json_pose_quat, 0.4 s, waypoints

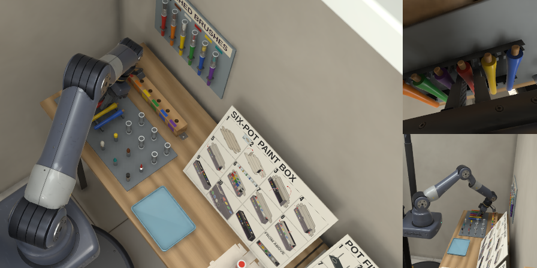R 446 287 26, -50 2 -87, -3 -100 -1, 14. Base. Camera 8 -443 1509, 37 27 -89, 74 -66 11
{"arm": {"position": [0.446, 0.287, 0.026], "rotation": [0.007, -0.966, 0.013, 0.257], "gripper": 0.014}, "base": [0.000, 0.000, 0.000]}

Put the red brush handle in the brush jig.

{"arm": {"position": [0.451, 0.288, 0.060], "rotation": [0.005, -0.973, 0.018, 0.231], "gripper": 0.000}}
